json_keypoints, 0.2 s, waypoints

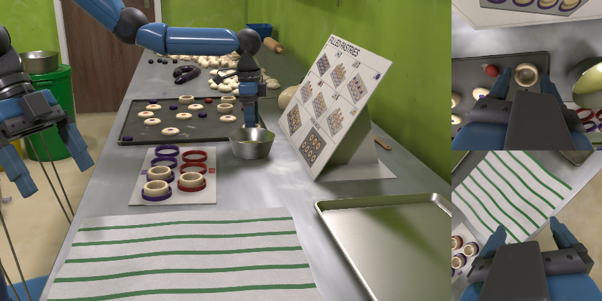R 395 -478 171, 50 -27 -82, -48 -88 0, 94. L 681 177 36, 6 -1 -100, -12 -99 0, 63. Base. Camera 681 -1099 456, -5 93 -37, 100 5 -1
{"right": {"points": [335.1, -445.9, 269.8, 422.0, -428.4, 170.8, 367.4, -528.5, 170.9]}, "left": {"points": [673.5, 178.3, 155.5, 676.1, 136.3, 35.8, 686.2, 218.4, 35.8]}, "base": [0.0, 0.0, 0.000]}

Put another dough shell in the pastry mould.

{"right": {"points": [334.9, -445.9, 269.8, 421.8, -428.4, 170.9, 367.2, -528.5, 170.9]}, "left": {"points": [673.3, 178.3, 149.2, 676.3, 136.3, 29.4, 686.4, 218.3, 29.4]}, "base": [0.0, -0.2, 0.000]}
